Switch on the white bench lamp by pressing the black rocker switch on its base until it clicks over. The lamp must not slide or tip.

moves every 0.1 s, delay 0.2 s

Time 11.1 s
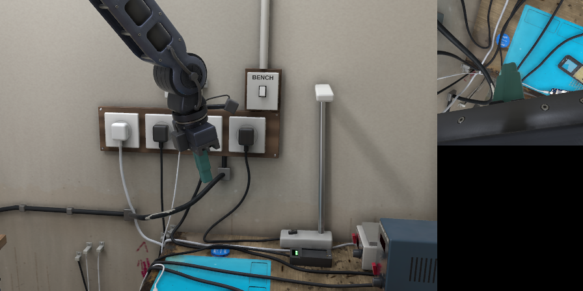C514 R501583489523595521550507414000e416442422

R563521515505485491500
R560525519505485491500
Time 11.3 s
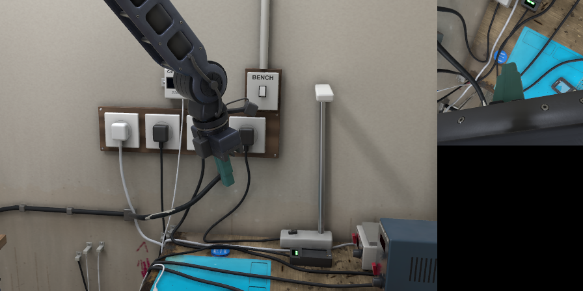C514 R513585490525593527558507419000e425447418

R555530523505485491500
R549534526506485491500
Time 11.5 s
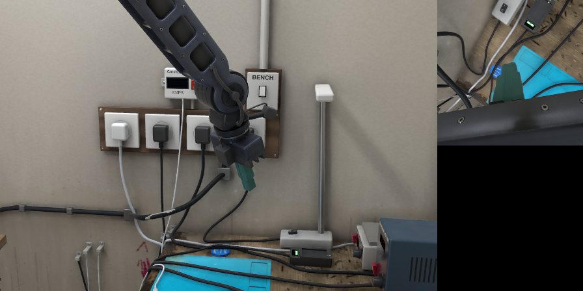C514 R526589493528590533567506426000e435454416

R539537527506485491500
R530536526506486491500
